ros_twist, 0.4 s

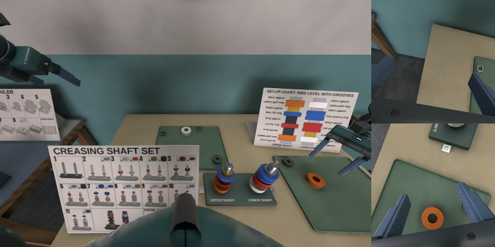R 345 -480 981, -24 40 -88, 85 53 0, 70. L 502 409 1197, 62 0 -79, 0 -100 0, 110. Base. Head 0 41. Camera 113 0 1361, 75 0 -66, 0 -100 0

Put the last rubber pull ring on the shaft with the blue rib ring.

right_twist: {linear: {x: -0.004, y: -0.114, z: -0.141}, angular: {x: -0.08, y: -0.07, z: 0.27}}
right_gripper: {position: 0.070}
left_twist: {linear: {x: 0.000, y: 0.000, z: 0.000}, angular: {x: 0.00, y: 0.00, z: 0.00}}
left_gripper: {position: 0.110}
cmd_vel: {linear: {x: 0.000, y: 0.000}, angular: {z: 0.000}}
head: {pan: 0.00, tilt: 0.00}
